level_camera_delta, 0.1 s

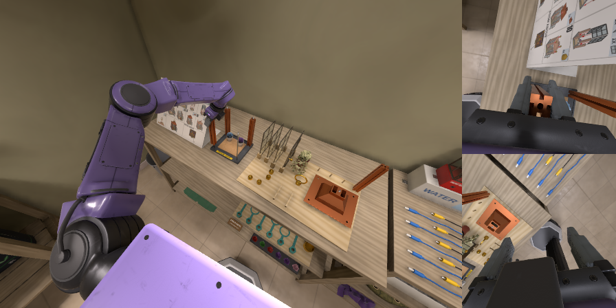R 612 293 81, 1 100 0, 32 0 -95, 94. L -109 495 626, -38 89 26, 56 0 83, 28. Base. Head 26 50. Camera 694, 0 77 64, 100 0 0

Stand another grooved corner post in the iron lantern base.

R501501500 L501531499500500500472 B500500500
